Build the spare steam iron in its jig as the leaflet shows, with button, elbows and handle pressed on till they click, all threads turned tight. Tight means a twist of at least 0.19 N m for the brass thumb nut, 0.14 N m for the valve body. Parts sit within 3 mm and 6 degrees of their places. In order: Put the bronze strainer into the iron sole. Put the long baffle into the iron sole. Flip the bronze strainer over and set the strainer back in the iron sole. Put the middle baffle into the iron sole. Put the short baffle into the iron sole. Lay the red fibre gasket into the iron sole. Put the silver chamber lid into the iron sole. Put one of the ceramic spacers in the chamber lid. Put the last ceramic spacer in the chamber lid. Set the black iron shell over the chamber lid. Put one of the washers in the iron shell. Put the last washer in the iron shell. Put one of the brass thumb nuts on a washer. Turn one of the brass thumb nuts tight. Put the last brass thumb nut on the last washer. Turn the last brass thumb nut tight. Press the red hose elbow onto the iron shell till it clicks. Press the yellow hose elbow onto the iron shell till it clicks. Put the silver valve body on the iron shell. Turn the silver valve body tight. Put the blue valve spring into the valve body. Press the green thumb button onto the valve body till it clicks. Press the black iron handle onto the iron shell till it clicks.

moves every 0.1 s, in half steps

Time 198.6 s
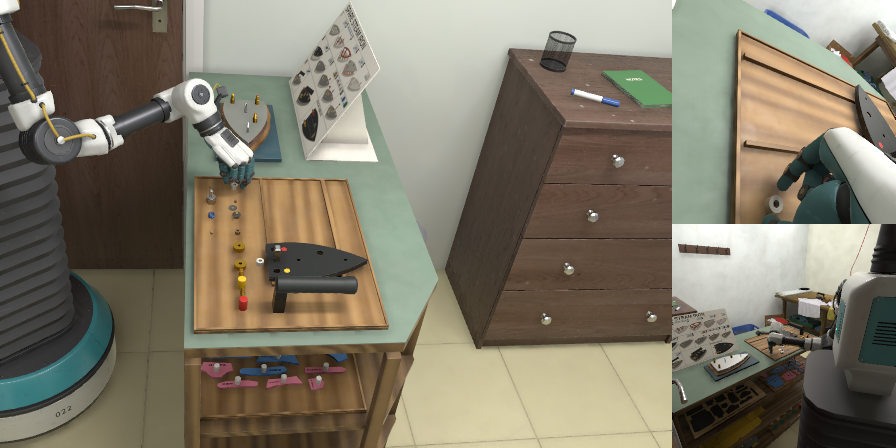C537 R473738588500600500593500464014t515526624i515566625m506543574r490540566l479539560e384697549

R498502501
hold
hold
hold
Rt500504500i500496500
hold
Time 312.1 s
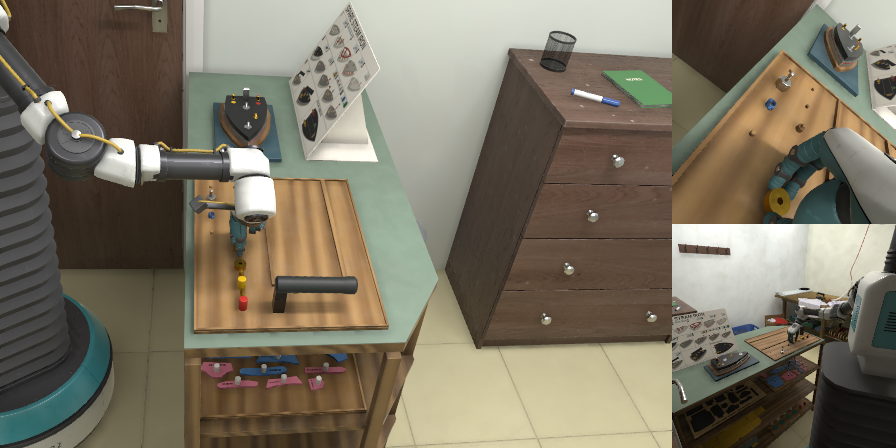C537 R481738533500600500485500599017t515529624i524561625m506561625r491541557l479540552e412668505

R496478501
R497466503r499501499l500501499
R498452501
R497428500
R498406501500502500500r500502499
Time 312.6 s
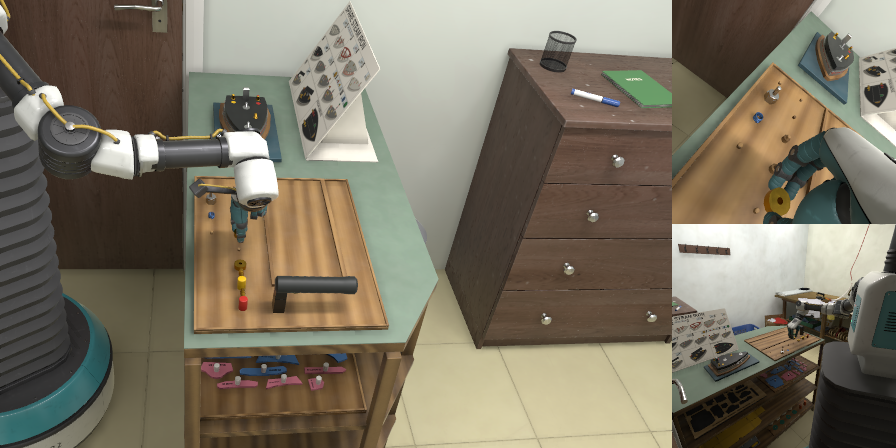C537 R482727533500600500485500599017t515529624i524561625m506561625r490542556l478542551e412662499

R500402513500506500500
R505416530501514502500
R515446561501530502500
R524472587500544500500
R529492604500552500500
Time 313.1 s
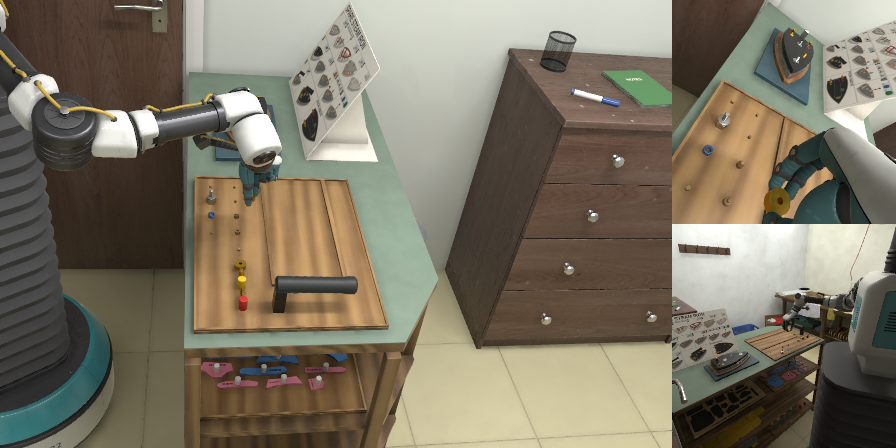C537 R485712546500600500508500600017t515529624i524561625m506561625r490543556l478542551e412654494

R530496609500556500500
R531498610500556500500
R531496610500556497500
R532496612500556497500
R530496606499554498500
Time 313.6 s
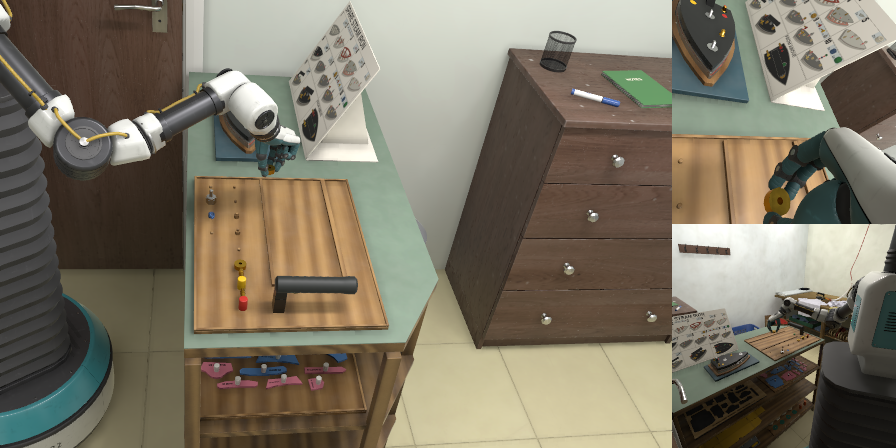C537 R494712572499600500553500585017t515529624i524561625m506561625r490543556l478542551e412675513

R523496586500544500500
R514498559500530500500
R505498527499514498500
hold
hold
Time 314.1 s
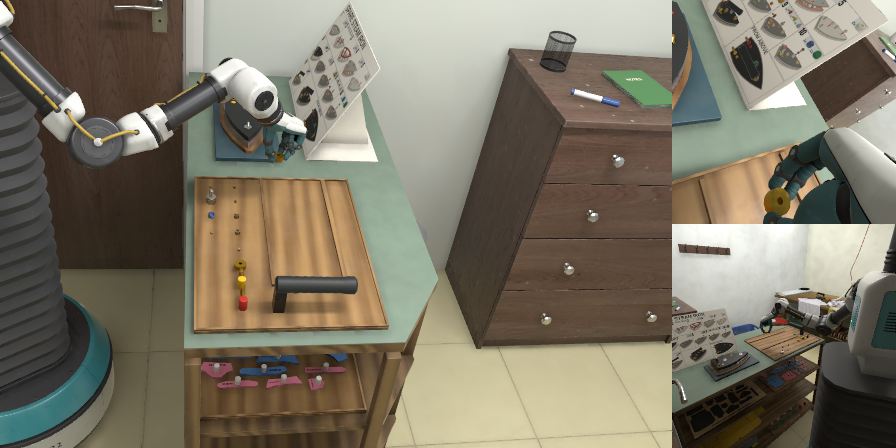C537 R497712583499600500567500574017t515529624i524561625m506561625r490543556l478542551e412682530

hold
hold
B501501504
B502506516
B504512532
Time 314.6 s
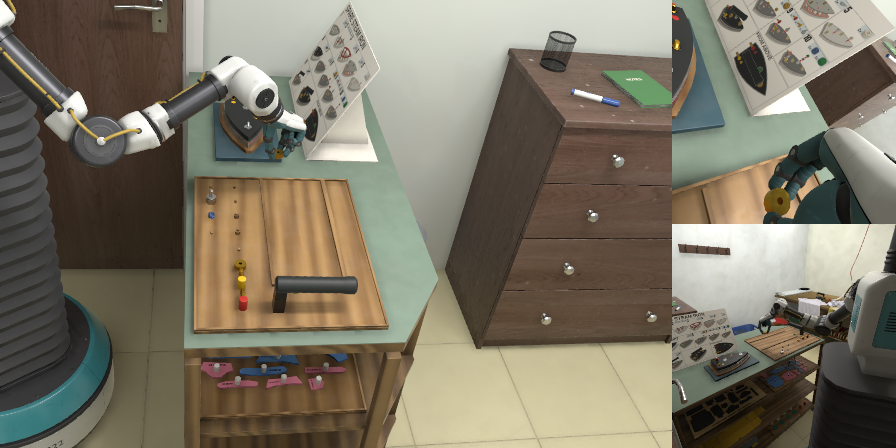C537 R496712588500600501565500576017t515529624i524561625m506561625r490543556l478542551e412682533

B505518548
B506523561
B507526569
B508527570
B507525567
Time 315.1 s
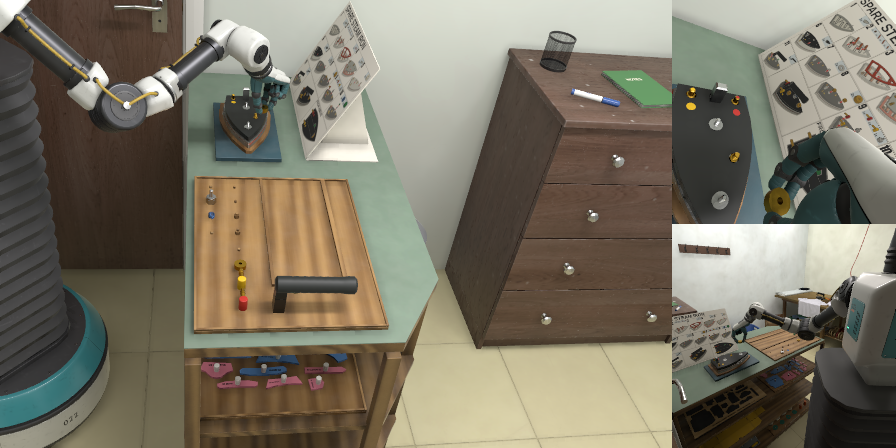C537 R482712640500600500546500589017t515529624i524561625m506561625r490543556l478542551e414683564

R499498496500502500500 B506522559
R499496493 B505518548
B504512533
R500496497 B502505516
hold
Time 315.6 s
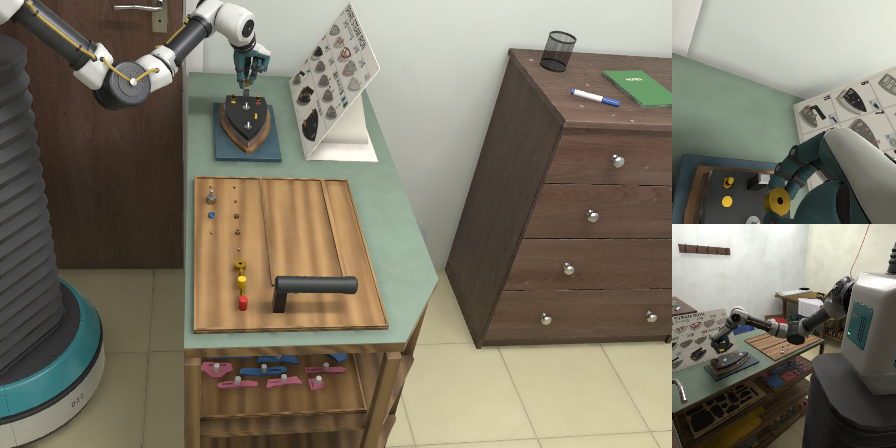C537 R470712666500600500535501594017t515529624i524561625m506561625r490543556l478542551e411682585

hold
hold
hold
hold
R497510497
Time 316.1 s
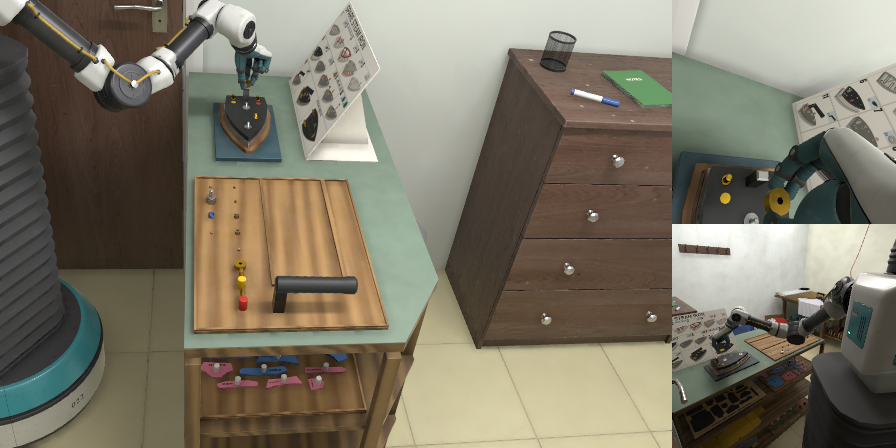C537 R471712666500600500535500594017t515529624i524561625m506561625r490543556l478542551e411683585

R502526490
R502538487
R501536492
R497526497
R497512500
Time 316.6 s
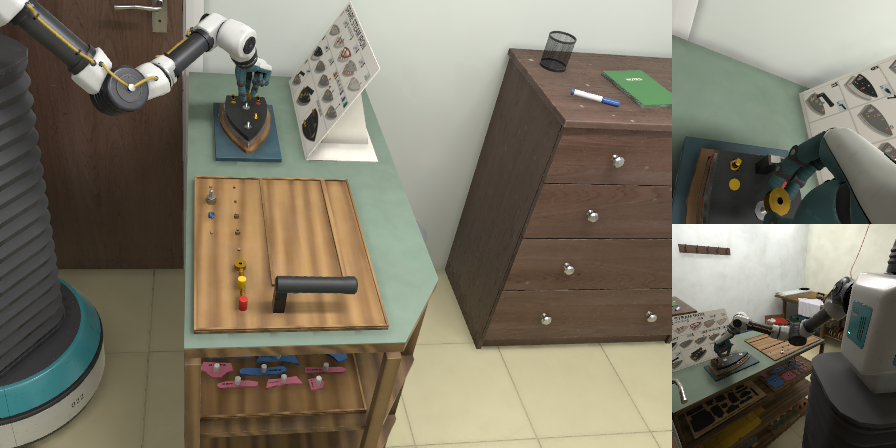C537 R472721664499600500535500594017t515529624i524561625m506561625r490543556l478542551e410684584

hold
hold
hold
R499498498t502514496i498492498
R500500494
R500502494502500499500
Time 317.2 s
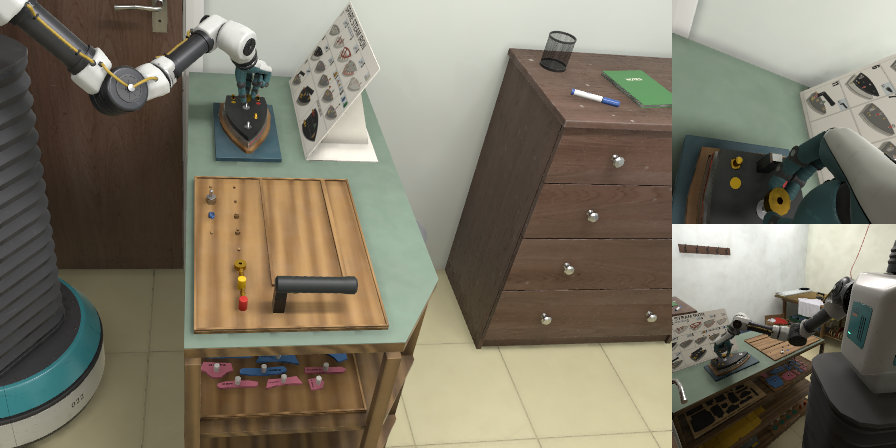C537 R472722663500600500535500594017t515529624i524561626m506561625r490543556l478542551e409684584

R499504496
R497504500
R497506500
R497508500
R497496500
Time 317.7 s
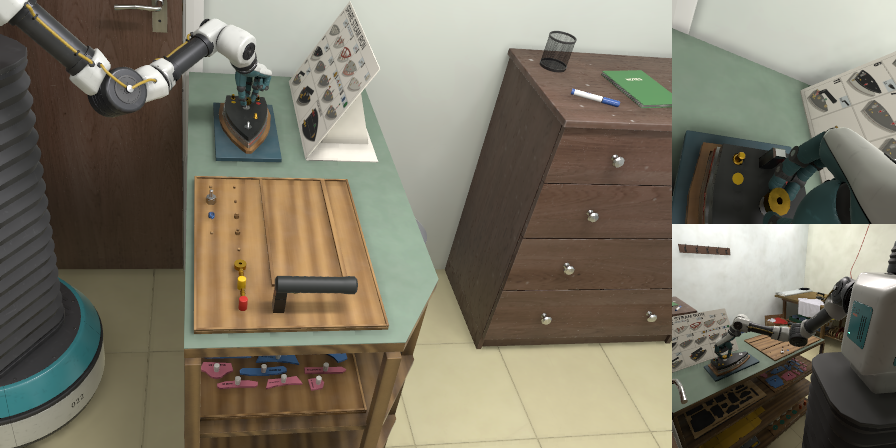C537 R472724663500600500535500594017t515529624i524561626m506561625r490543556l478542551e409685584

hold
hold
hold
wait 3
R497498500
R497502500499500498500
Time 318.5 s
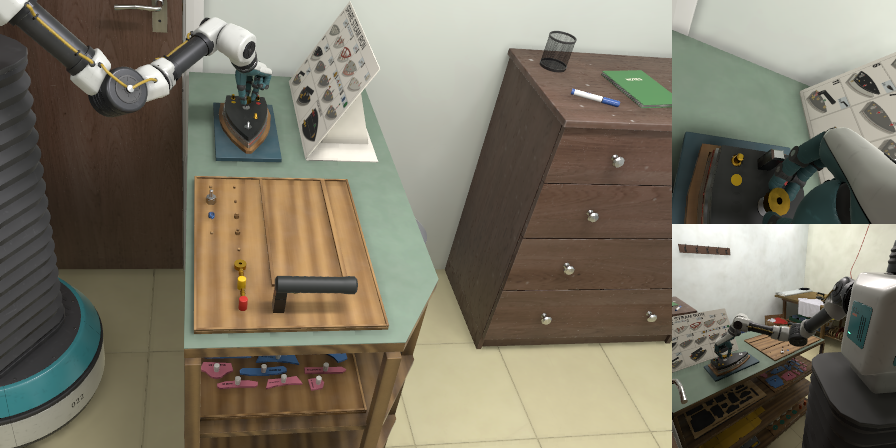C537 R472723663500600501535500594017t516529624i524561626m506560625r490543556l478542551e409685584

R497504500
R499504498
R499504498
R499504498
R497502500
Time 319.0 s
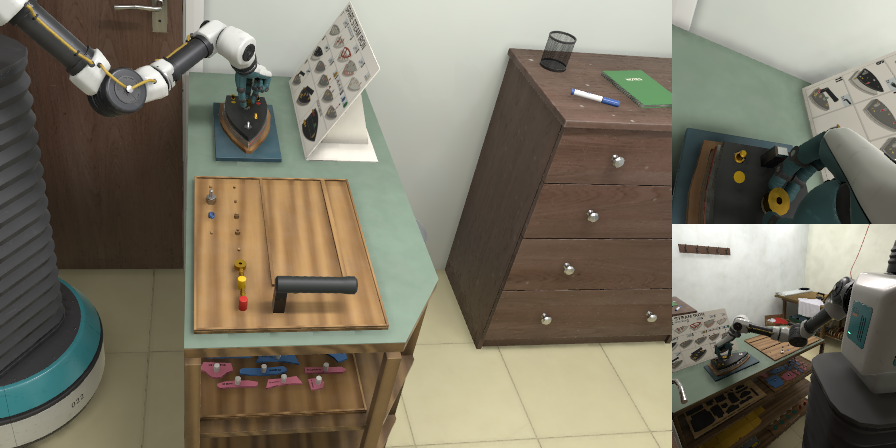C537 R472725663500600500535500594017t516529624i524561626m506560625r490543556l478542551e408685584

R498498501500500500500
Rt500515496i498491497m501495498
hold
hold
R497498500500538500500t500510497i499494498m500498499
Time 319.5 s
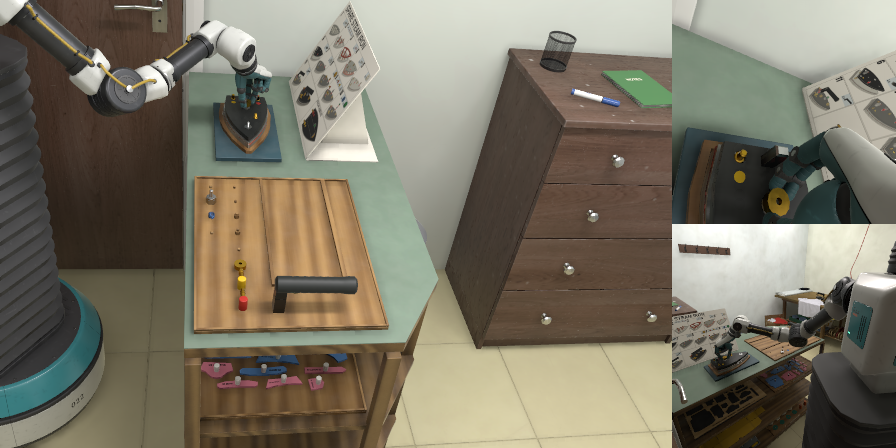C537 R472725663500600500536500593017t515528624i523561625m507560625r490543556l478542551e408685584

R497498500500578500500t500513497i499493498m499497499
R497498500500602500500t500515496m499496499
R497498500500604500500i499492498
R498498501499606498500t502515496m500494498
R498498501499602498500
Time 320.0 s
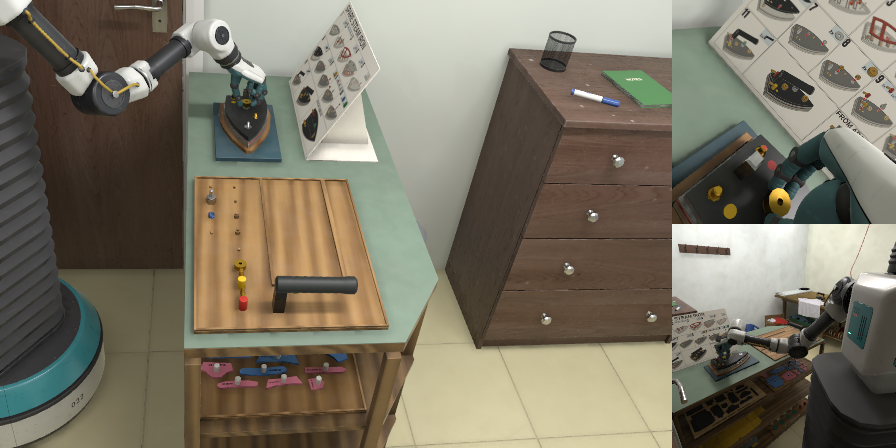C537 R472725663500600500594500534017t513528624i524560626m506561625r490543556l478542551e397692594

R498498501499570498500
R497498500499534498500
hold
Rt505515496i498494498
hold
